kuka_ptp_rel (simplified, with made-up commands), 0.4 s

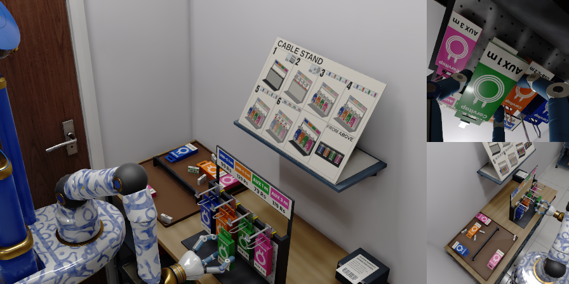R joints 75 52 -12 113 101 97 106, 348 -408 120, 100 -1 0, 1 100 -1, 64, tips 0 -48 147, 31 19 145, -30 20 145. Torso joints 477. Base. Camera -404 -1342 1290, 51 67 -54, 79 -61 0

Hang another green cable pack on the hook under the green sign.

PTP_REL {A1 -1.38, A2 0.09, A3 1.21, A4 -0.59, A5 1.84, A6 -1.60, A7 0.40}
GRIP(49.2)
